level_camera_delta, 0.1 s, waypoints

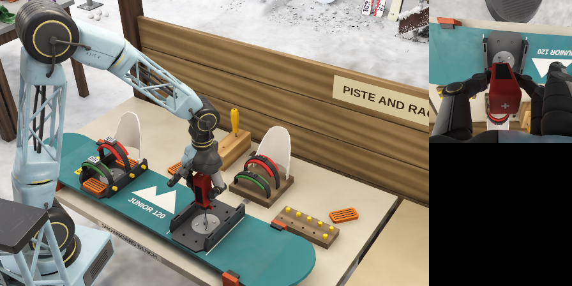R -95 1019 1185, -5 100 2, -79 -5 61, 34, tips 0 -27 174, 30 106 172, 0 30 177, -30 95 176. Base. Camera 1239, -4 58 81, 100 6 0

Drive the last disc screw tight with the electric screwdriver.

R499509500500500500486t500534485i500502499m500444468r500500500 B500500500
